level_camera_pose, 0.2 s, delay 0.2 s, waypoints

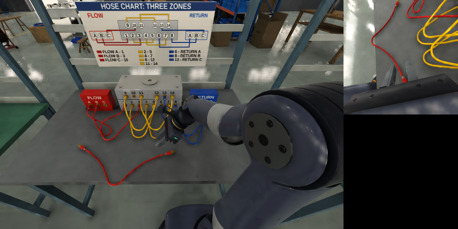R -53 488 349, -60 80 -6, -7 2 100, 28. Base. Head 0 44. Camera 585, 0 69 72, 100 0 0
R487622337440580494493502600028 B500500500 E500500

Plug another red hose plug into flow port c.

R461616340458590513531501595028 E499500
